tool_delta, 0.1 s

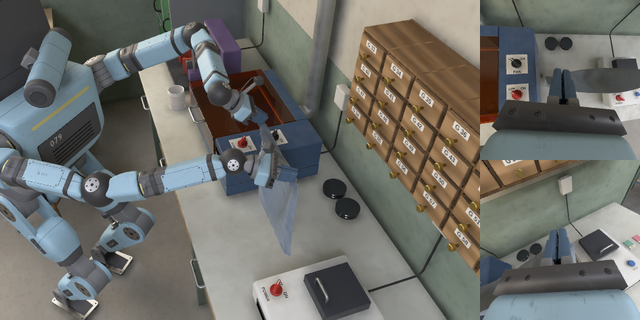R 157 919 900, 97 21 -10, -10 -1 -99, 2. L 78 919 1161, 78 62 9, 12 0 -99, 2. Camera 2205, 1 69 72, 100 -1 0

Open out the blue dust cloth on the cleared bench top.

R454498514498495501501 L464498534501499500499
